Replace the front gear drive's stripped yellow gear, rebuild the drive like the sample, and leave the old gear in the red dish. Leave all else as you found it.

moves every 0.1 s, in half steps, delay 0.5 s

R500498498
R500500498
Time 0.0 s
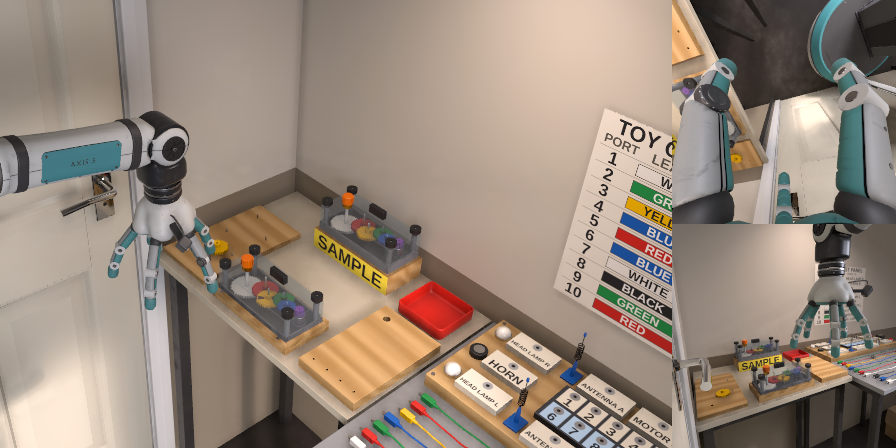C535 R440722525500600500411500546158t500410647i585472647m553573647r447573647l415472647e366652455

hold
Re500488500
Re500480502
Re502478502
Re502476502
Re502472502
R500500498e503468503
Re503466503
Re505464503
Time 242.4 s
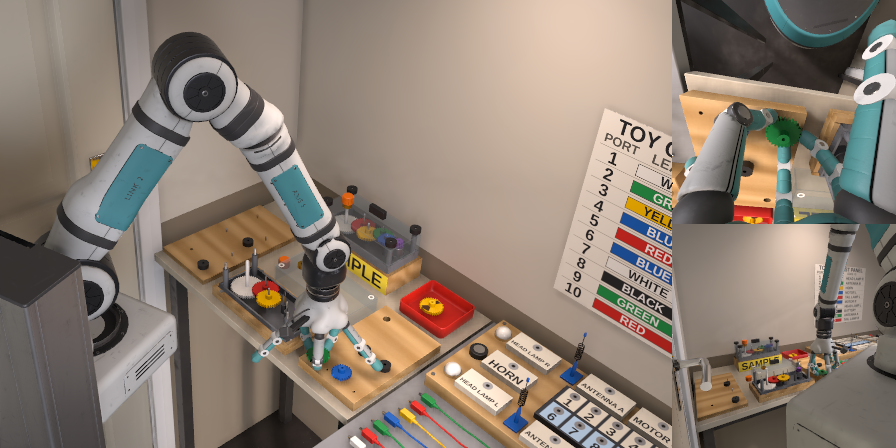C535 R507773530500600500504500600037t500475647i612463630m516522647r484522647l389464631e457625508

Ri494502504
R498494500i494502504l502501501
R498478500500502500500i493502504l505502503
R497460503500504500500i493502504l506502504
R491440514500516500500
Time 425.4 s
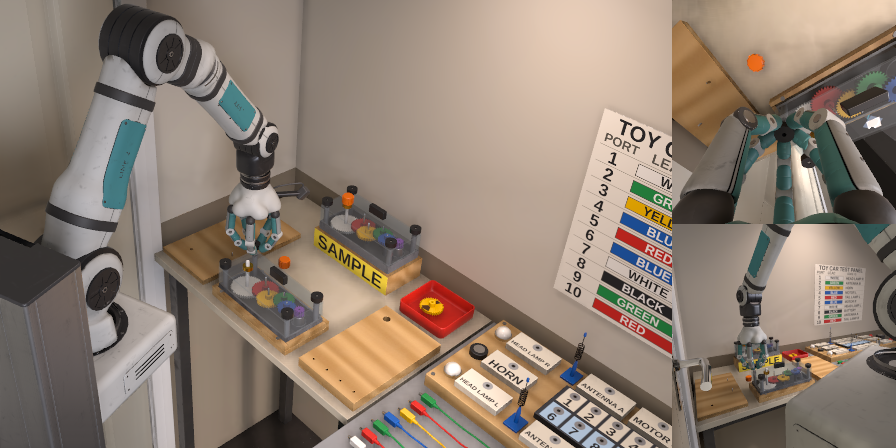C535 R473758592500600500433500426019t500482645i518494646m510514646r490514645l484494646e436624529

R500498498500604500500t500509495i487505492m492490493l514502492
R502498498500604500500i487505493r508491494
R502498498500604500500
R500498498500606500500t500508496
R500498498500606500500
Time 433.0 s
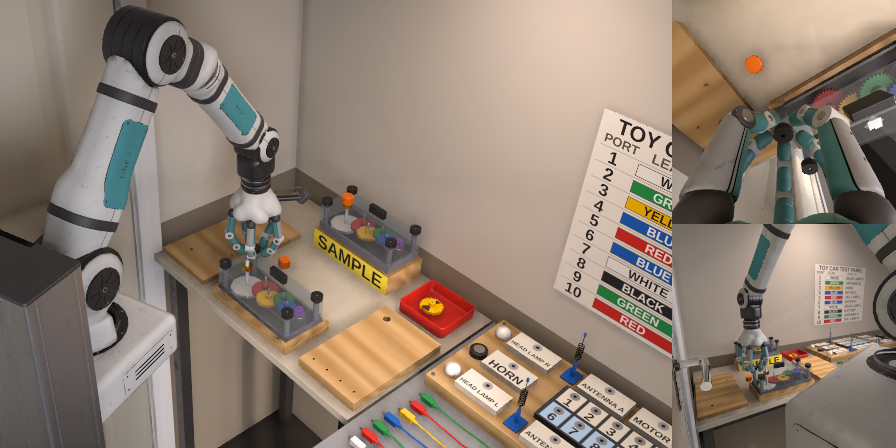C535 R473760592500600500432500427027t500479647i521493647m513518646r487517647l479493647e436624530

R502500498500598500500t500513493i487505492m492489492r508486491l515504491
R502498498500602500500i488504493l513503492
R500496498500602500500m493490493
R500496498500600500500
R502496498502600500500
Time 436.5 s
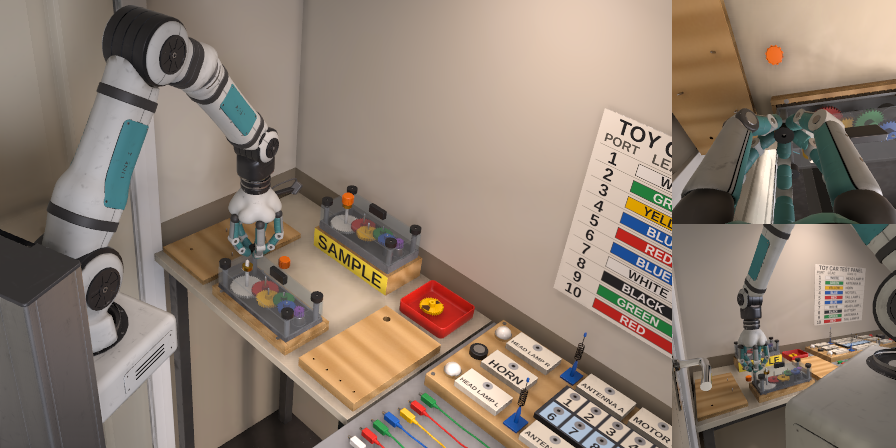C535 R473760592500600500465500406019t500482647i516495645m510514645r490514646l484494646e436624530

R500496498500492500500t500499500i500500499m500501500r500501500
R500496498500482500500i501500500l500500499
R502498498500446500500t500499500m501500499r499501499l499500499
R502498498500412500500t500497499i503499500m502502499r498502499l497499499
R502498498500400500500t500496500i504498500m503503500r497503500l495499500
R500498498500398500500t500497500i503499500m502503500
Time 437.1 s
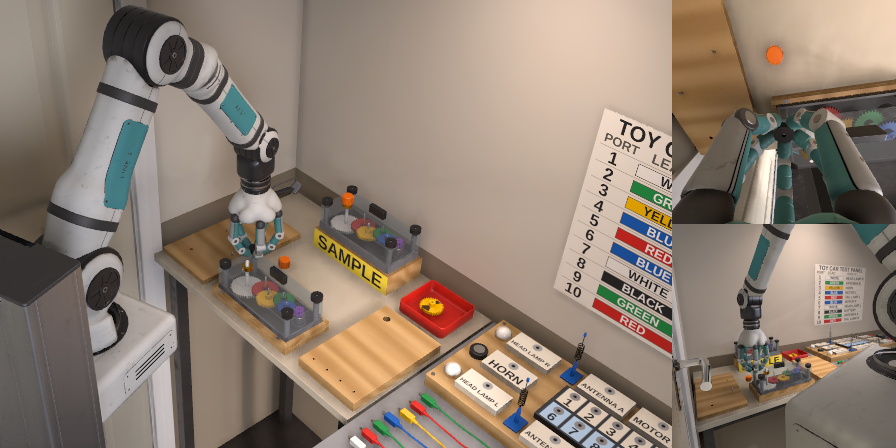C535 R473760592500600500467500405022t500481647i518494646m511515646r489515647l482494646e436624530

R500498498500396502500t500498500
R500498498500396502500i501500501m501501501r499501500
R501500496500396500500i501499501
R501500496500396500500
R500498498500396500500r500501500
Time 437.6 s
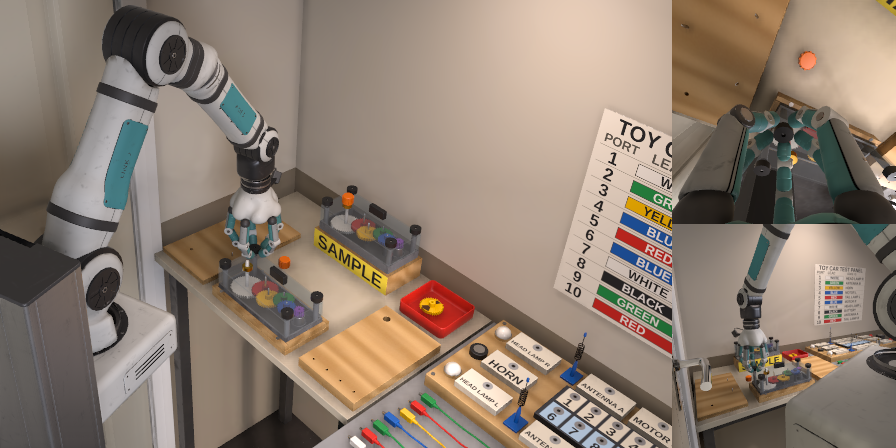C535 R473760592501600500543500410030t500477647i521493646m513518646r487518646l478492646e436624530

R500498498500396500500i501500500
R500498498500396500500
R502498498500396500500
R502498498500396500500
R500498498500398500500
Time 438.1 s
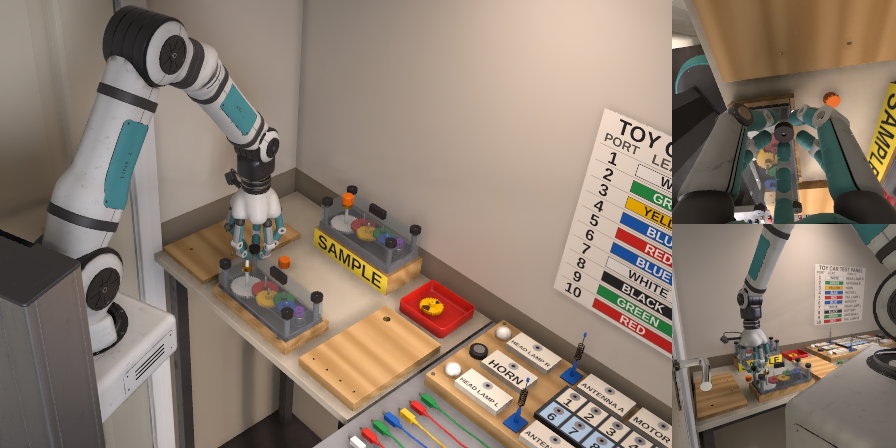C535 R473760592500600500599500487032t500476646i522492647m514520647r486519646l477492646e436624530

R500498498500398500500
R500498498500396500500
R502498498500396500500
R502498498500396500500
R500498498500396500500
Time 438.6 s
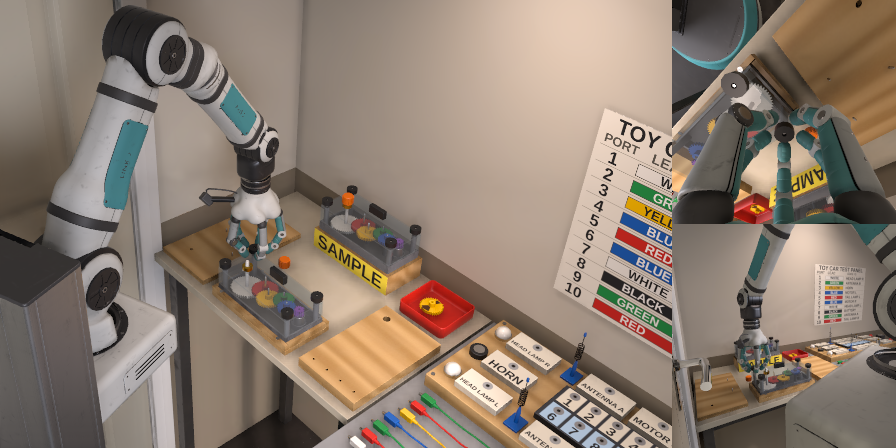C535 R473760592500600500565500576032t500476646i523493647m514520647r486520646l477492646e436624530

R500500498500396500500
R500500498500396500500
R500498498500396500500
R500498498500396500500
R502498498500398500500
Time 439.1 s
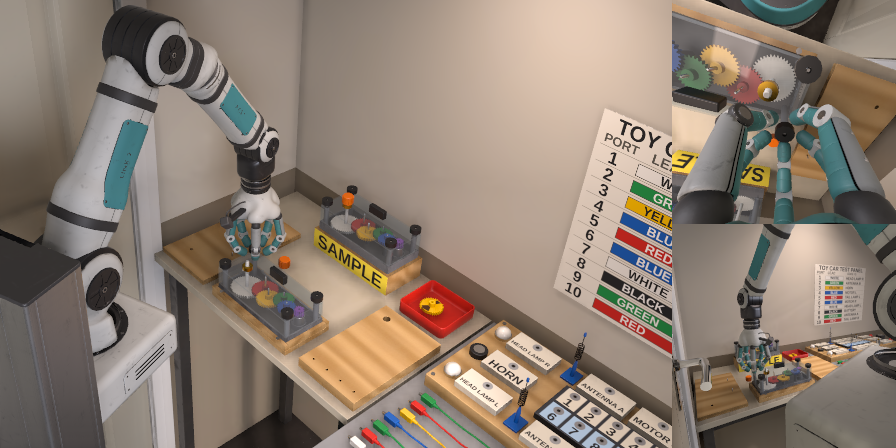C535 R473760592500600500471500596032t500476646i523493647m514520647r486520646l477492646e436624530

R502498498500398500500
R500498498500396500500
R500498498500396500500
R500498498500396500500
R502498498502398500500
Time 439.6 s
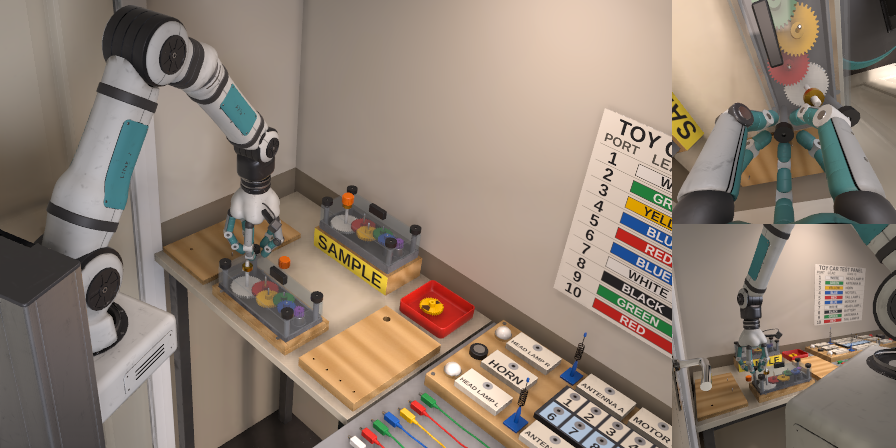C535 R473760592500600500404500528032t500476646i523493647m514520647r486520646l477492646e436625530

R502498498502428500500
R499498496500470500500
R500498498
hold
Ri499500500
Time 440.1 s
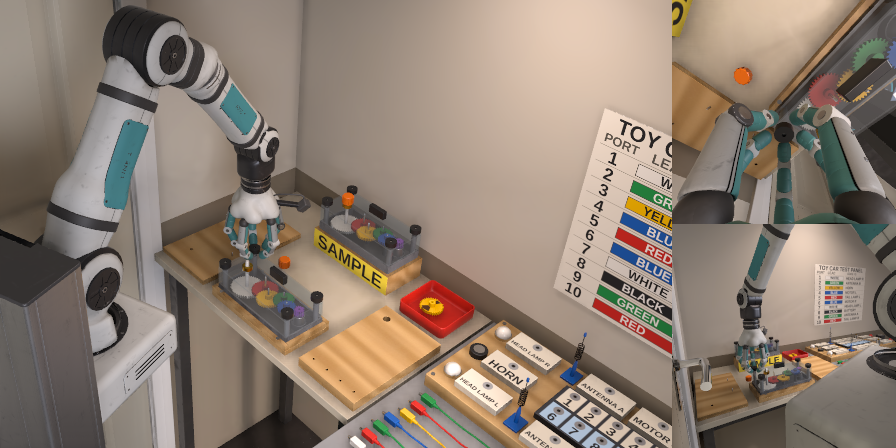C535 R473760592500600500418500443032t500476646i523493647m514520647r486520646l477492646e436625531

R500498498500502500500t500504500i496501500m498497500r502497500l503501500
R500500498500504500500i495501500m497496500r502496500
R502500498500506500500t500505500i495502500m497496500r502496500l503501501
R502498498500508500500t500505500i495502500m497496500r503496500l504501501
R499498496500512500500t500504500m497496500r503496500l504502500
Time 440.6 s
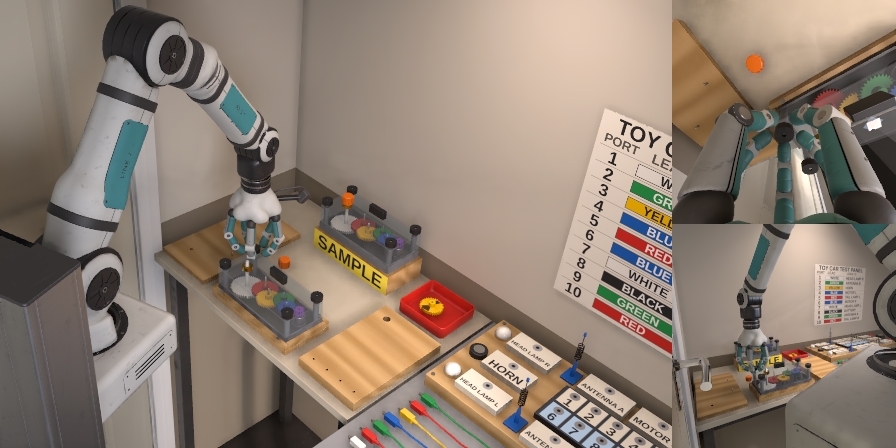C535 R473760592500600500433500426032t500476646i523493647m514520647r486520646l477492646e436624530

R500498498502516500500t500500499i498501499m499498499r501499500l502501499
R500498498500542500500t500503497i494502496m496495496r503496496l505502496
R500498498500578500500t500507496i489504493m493492493r505492494l509503494
R500498498500596500500t500508496i489504494m492492494r506491494l511503494
R502496498500600500500t500508496i489504493m492491493r506490494l511503494
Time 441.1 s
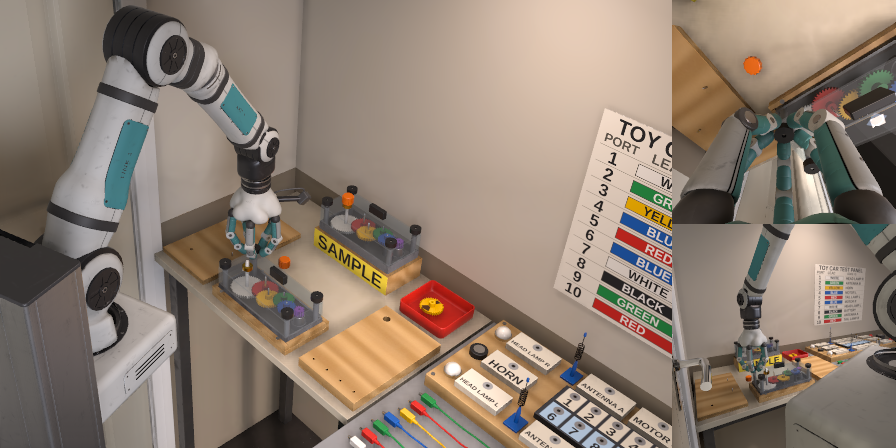C535 R473760592500600500429500430022t500482647i518494647m511516647r488516647l481493647e436625531

R502496498500600500500t500509496i487504493m491490493r507489493l513503494
R500496498502600500500
R500496498500602500500
R500496498500602500500m490490493l512504493
R500498498500600500500
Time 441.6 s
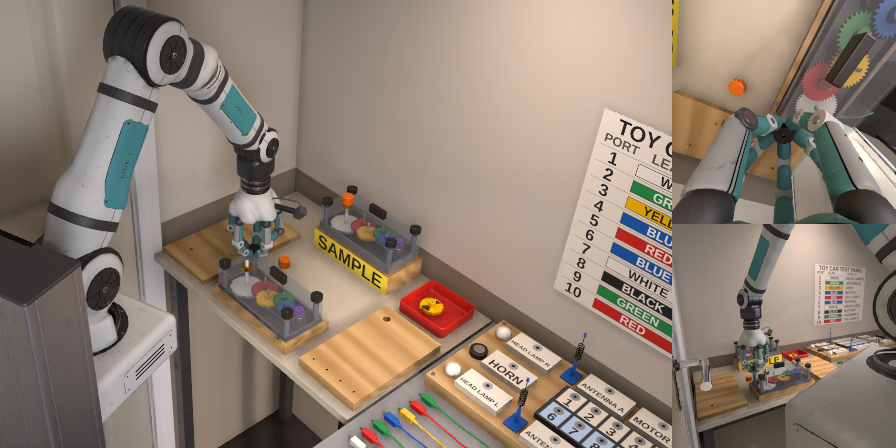C535 R473760592500600500400500494019t500483645i516495646m511514646r490515646l482494646e436625531

R500498498500600500500
R502496498500602500500
R502496498500602500500
R502496498500600500500
R502496498502600500500
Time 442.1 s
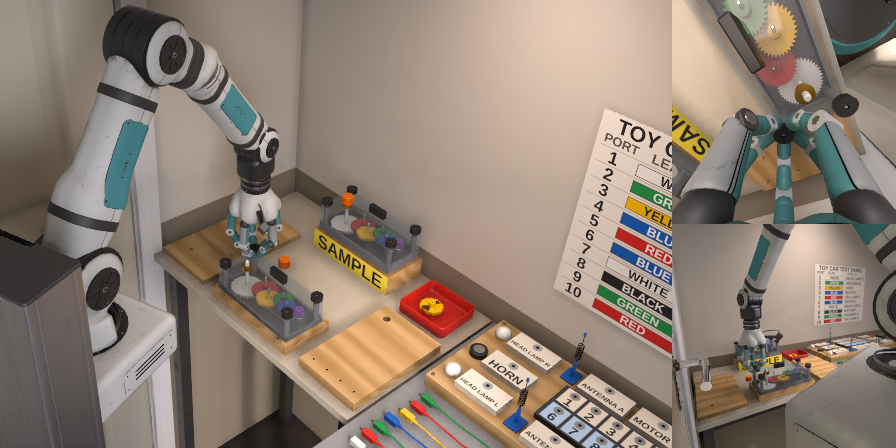C535 R473760592500600500431500572019t500483646i516495646m511514646r489514645l483494646e436625530

R502498498502602500500
R502498498500602500500
R502496498500600500500
R502496498500600500500
R502496498500600500500
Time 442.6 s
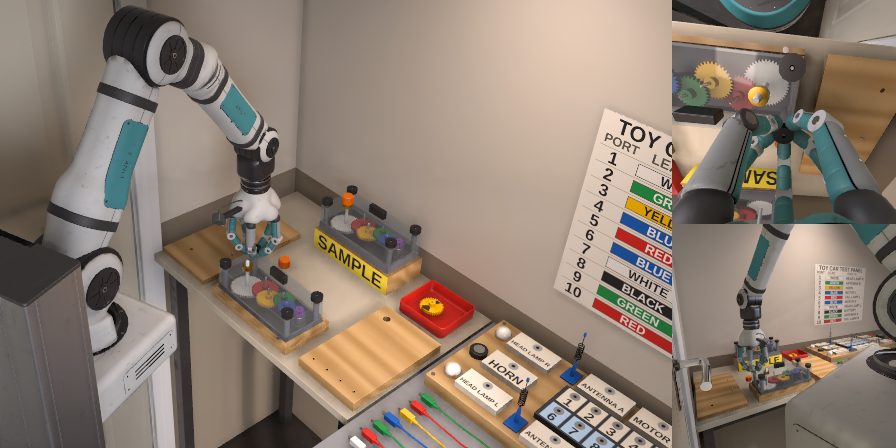C535 R473760592500600499520501598019t500483646i516495646m511514646r489514645l483494646e436625531

R500498498500602500500
R499498496502602500500
R501496496502600500500
R501496496500600500500
R502498498500600500500
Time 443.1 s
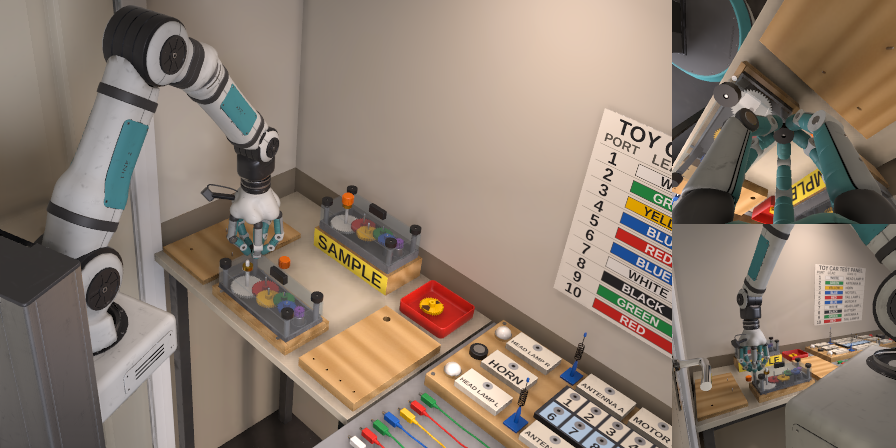C535 R473760592500600499595500531019t500483646i516495646m511514646r489514645l483494646e437625531

R500498498500600500500t500509495i487502493m489490492l511505494
R500496498500602500500
R500496498500602500500
R500496498500600500500
R500496498500600500500
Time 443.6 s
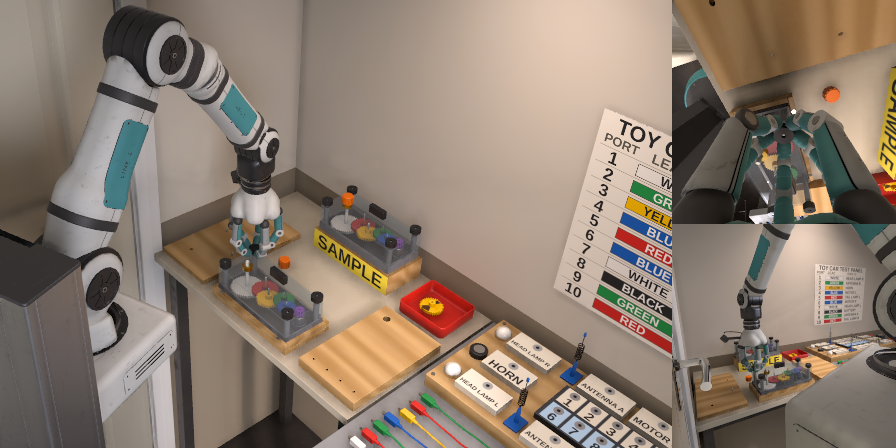C535 R473760592500600500579500439019t500483646i516495646m511514646r489514645l483494646e437625531

R500496498500598500500
R500496498500566500500
R500496498500526500500
Rt500508496i489502495m490492494r506490494l510503495
Rt500506497i492501496m492494495r505492496l508502496
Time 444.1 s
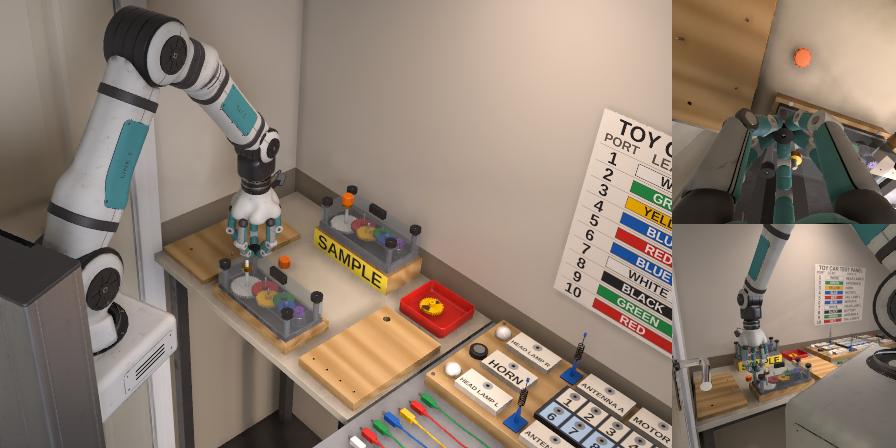C535 R473760592500600500505500400019t500483646i516495646m510514646r489515646l483494646e437625531

hold
Rr505492495
Rl508503496
R500496498
hold
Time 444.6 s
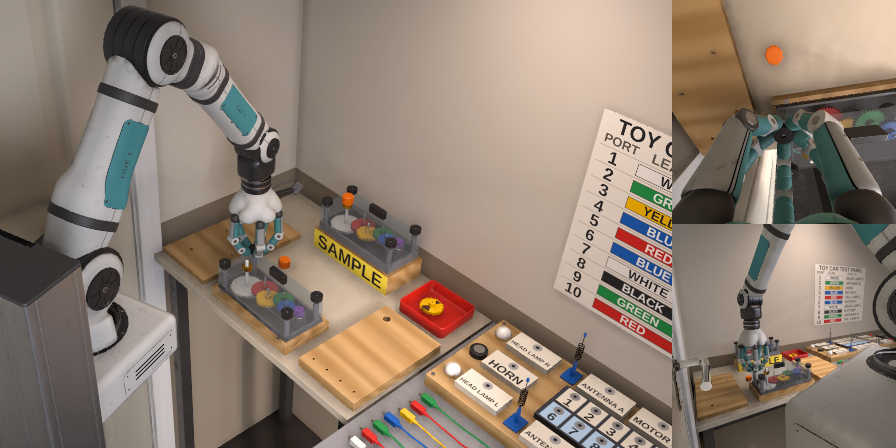C535 R473760592500600500466500406019t500483646i516495646m510514646r489514646l482494646e437625530

hold
R500496498500498500500t500504498i495501497m495496497r503495497l505502497
R498496498500496500500t500501500i499500500m499499500r501499500l501500500
R498496498500494500500t500499500i501500500m500501500r500501500l499500500
R500496498500486500500
R500498498500452500500t500499499i500499499m500501499r499501499
R500498498500414500500i500499499l499500499
R500498498500398500500t500496500i503498500m503503500r497504500l496499500
R499498496500396500500t500496500i503498499l497499500
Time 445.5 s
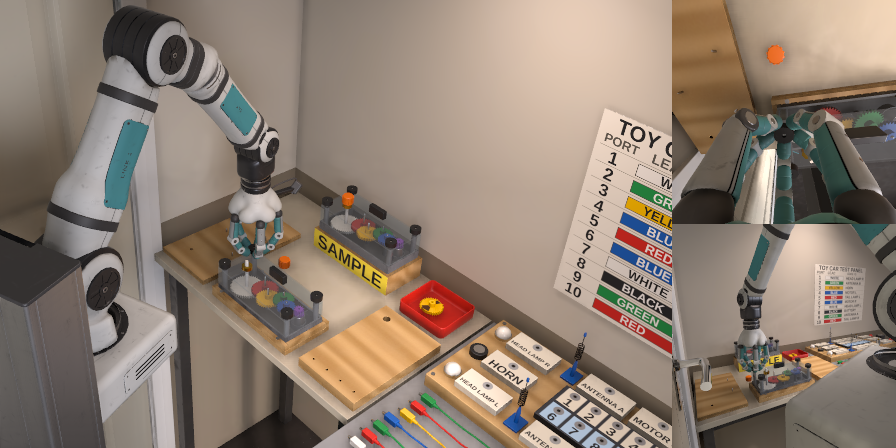C535 R473760592500600500468500405021t500482646i517495647m511515647r489515646l482494646e436625530

R499498496500396502500i503499500m502502500r499502500
R502498498500398502500i502499500l499500500
R502498498502398500500t500499501i502500501m501501500r500500501
R500498498502396500500t500499501l499500501
R500498498500396500500
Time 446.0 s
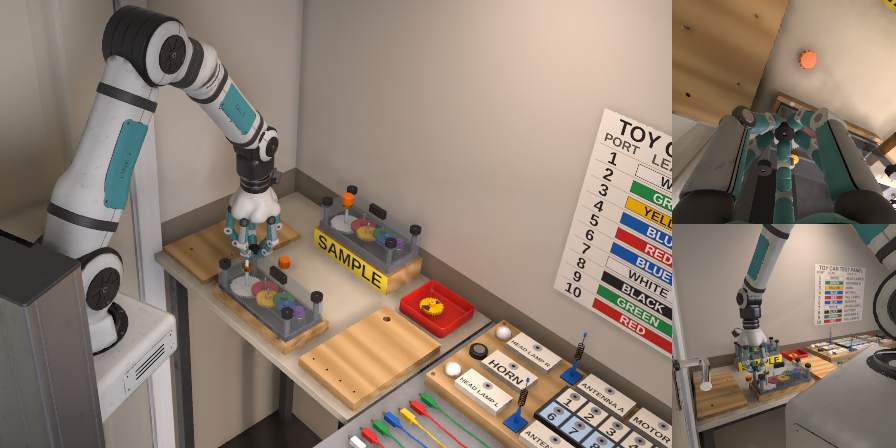C535 R473759592500600500533500405027t500479646i520494646m512517646r487518646l479493646e436624530

R502500498500396500500
R502500498500396500500
R500498498500396500500
R500498498500396500500r500501500
R500498498500396500500
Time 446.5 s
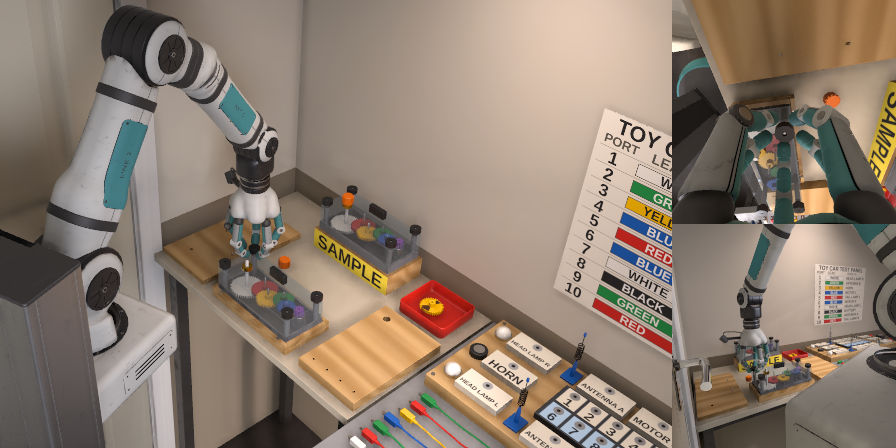C535 R473759592500600500597500475032t500476647i523493647m514519646r486519647l477493646e436624530

R502498498500396500500
R502498498500398500500
R500498498500398500500
R500498498500396500500
R500498498500396500500
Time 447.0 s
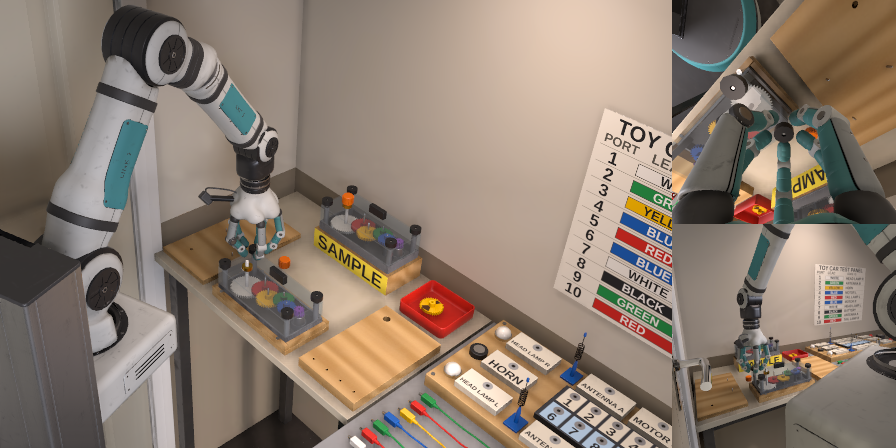C535 R473760592500600500573500568032t500476647i523493647m514519646r486520647l477493647e436624530

R502498498500396500500
R502498498500396500500
R500498498500396500500
R500498498500396500500
R500498498500396500500
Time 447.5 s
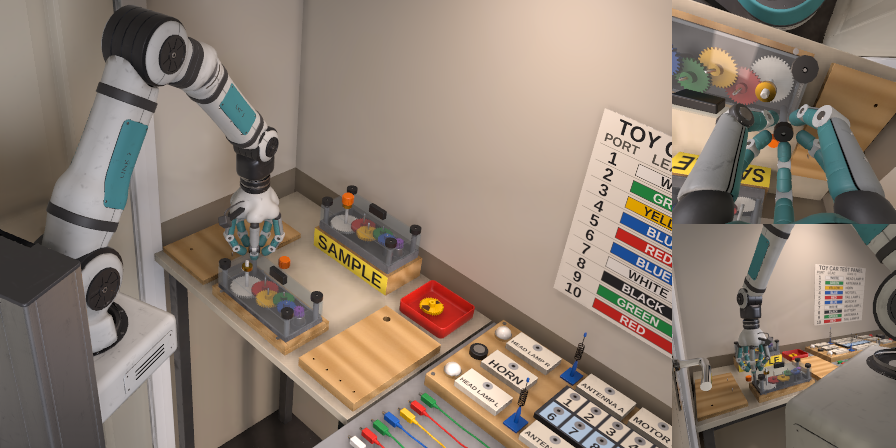C535 R473759592500600500483500599032t500476647i523493647m514519646r486520647l477493647e436624530

R500500498500396500500
R500500498502398500500
R502498498502398500500
R501496496500396500500
R502498498500396500500
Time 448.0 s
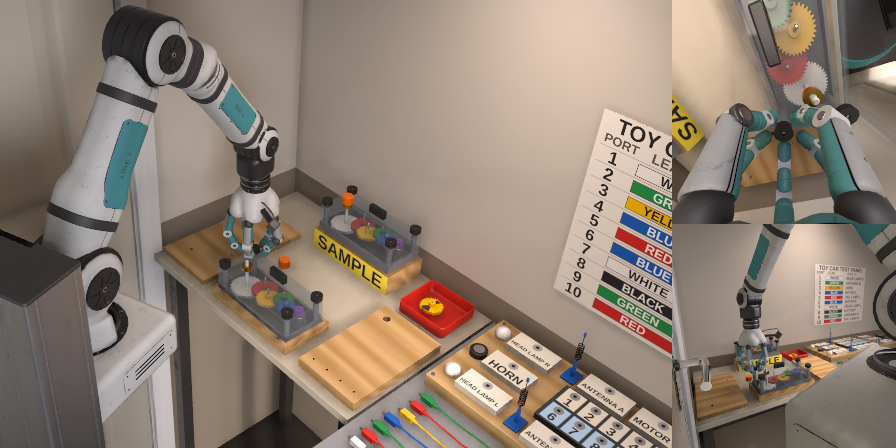C535 R473759592500600500405500530032t500476647i523493647m514519646r486520647l477493647e436624530

R500498498500424500500
R500498498500466500500
hold
hold
hold
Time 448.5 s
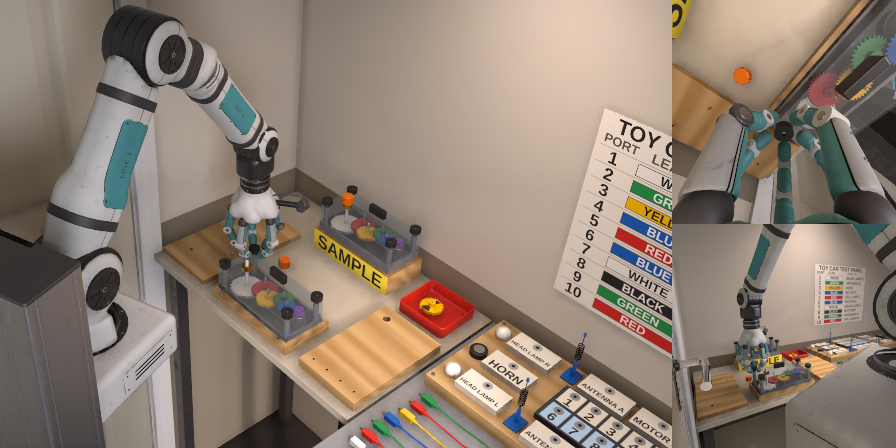C535 R473759592500600500423500436032t500476647i523493647m514519646r486520647l477493647e436624530

hold
R502500498
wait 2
Rr500499500l501500500
R499500496500502500500t500504500i496501500m498497500r502496500l504501500
R499500496500504500500t500505500i495501500m497496500r503495500l506502500
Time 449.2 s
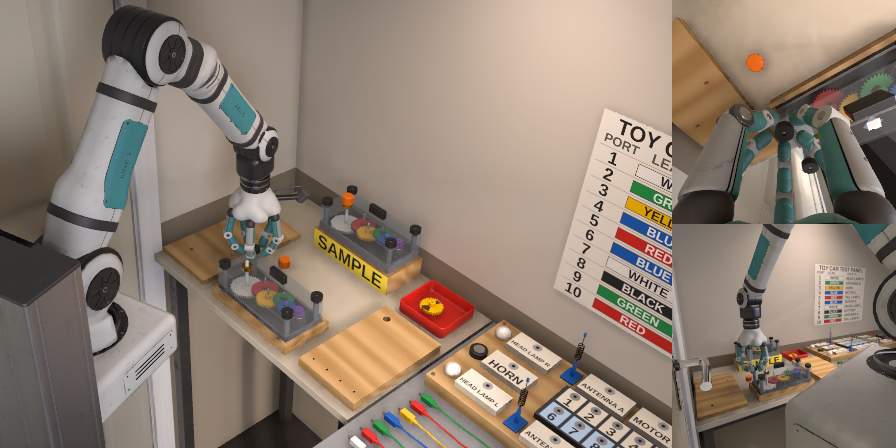C535 R473760592500600500433500426032t500476647i523493647m514519646r486520647l477493647e436624530

R502498498500506500500t500505500i495501500r503495500
R502498498500510500500t500505500i495501500m497496500r503496500l505502500
R500500498500514500500t500502499i497501499m498498499r502497498l504501498
R500500498500522500500t500505497i493502496m496495496r505493495l508502495
R502500498500552500500t500507495i490504493m494493494r506490493l511503493
R502498498502584500500t500507496i490504494m495493495r506491494
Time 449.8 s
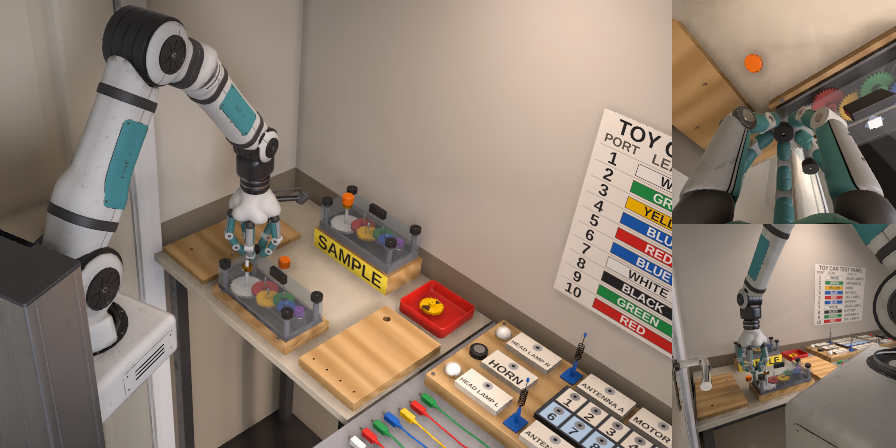C535 R473760592500600500431500428024t500480647i519494647m512516647r488516647l482494647e436624530

R502496498502598500500r506491494l511502494
R500496498500600500500t500508496i489505493m494492495r507489493l512503493
R500496498500602500500t500509495i487506492m493491494r508488492l514503492
R500498498500602500500
R500496498500600500500r507488493
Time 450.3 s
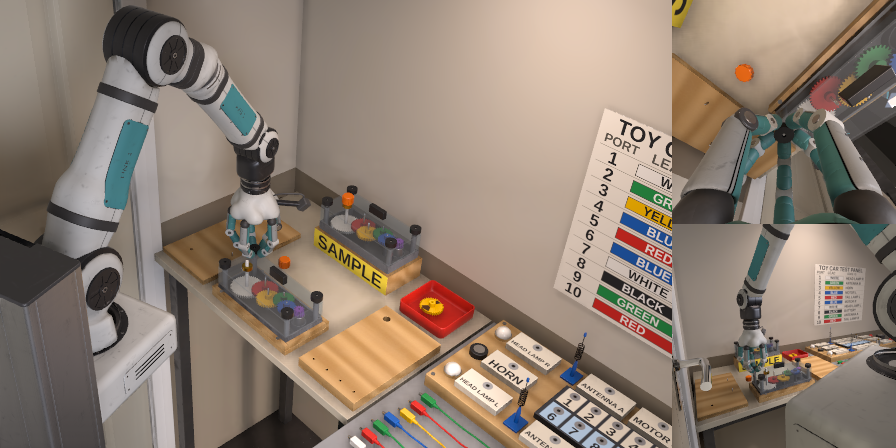C535 R473760592500600500408500462019t500482646i517494646m510514645r490515646l483495646e436625531

R500496498500600500500
R502496498500602500500
R502496498500602500500
R500498498500600500500
R500498498500600500500
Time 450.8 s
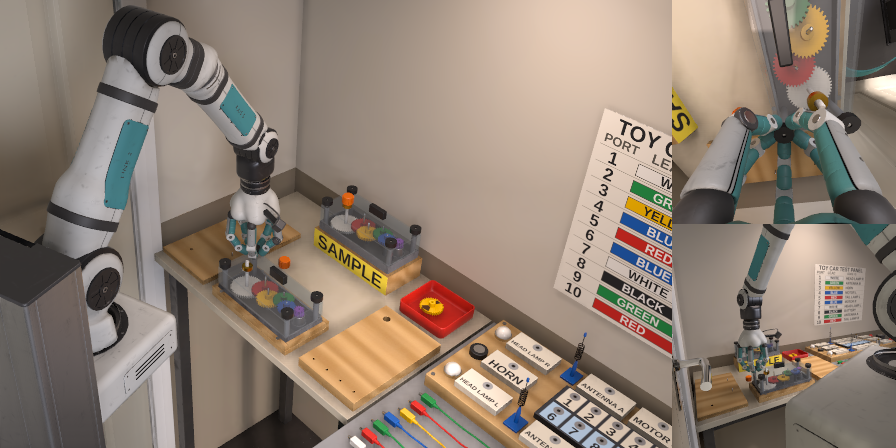C535 R473760592500600500411500546019t500483645i517494646m510514645r490515646l484495646e436625531

R500496498500600500500
R500496498500602500500
R502496498502602500500i488507493l514502493
R502496498502600500500
R500496498500600500500
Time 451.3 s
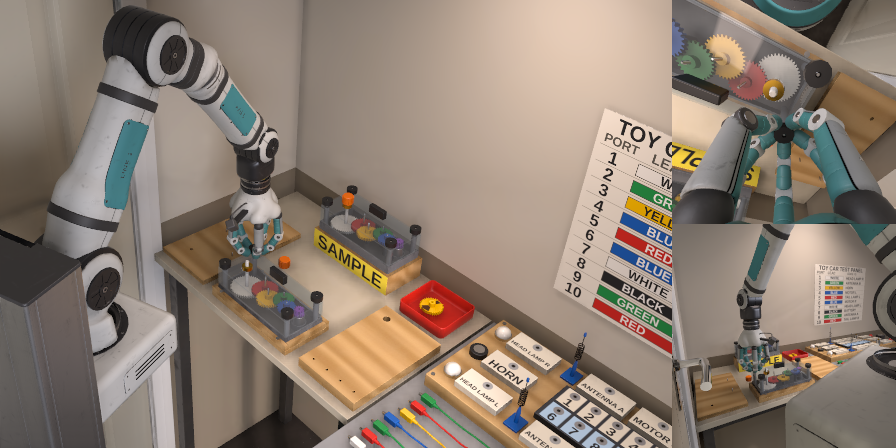C535 R473760592500600499487501599019t500483645i517494646m510514645r490514646l484495646e436625531

R500496498500602500500
R500496498500602500500
R500496498500600500500
R502498498500600500500
R502498498502600500500
